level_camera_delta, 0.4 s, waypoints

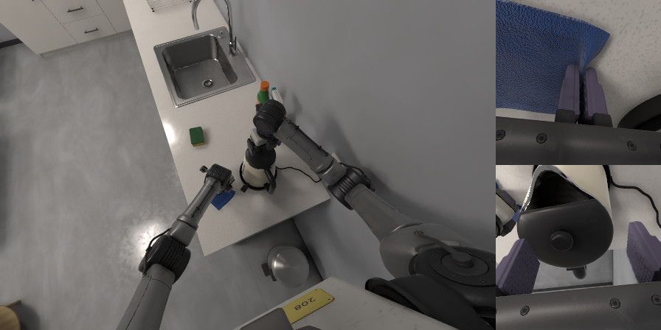R 61 628 322, 0 100 0, 92 0 40, 94. L -109 872 230, 0 100 0, 69 0 72, 4. Base. Camera 1798, 0 93 36, 100 0 0

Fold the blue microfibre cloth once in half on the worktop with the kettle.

R500500500 L487474488515500485496 B500500500
